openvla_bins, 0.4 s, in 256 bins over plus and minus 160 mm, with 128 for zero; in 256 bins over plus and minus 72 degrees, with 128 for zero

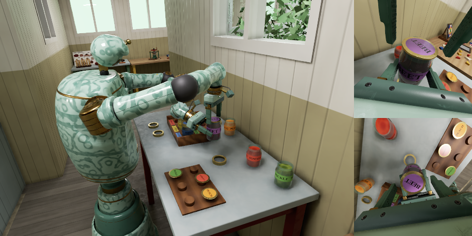R 172 -1 1048, 5 92 39, -58 35 -74, 88. L 175 60 1076, 79 49 -37, -56 36 -74, 66. Base. Camera 662, -6 -92 -40

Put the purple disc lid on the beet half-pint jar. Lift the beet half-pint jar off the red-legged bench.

127 121 124 128 128 128 205 128 128 129 128 128 128 129 128 128 128
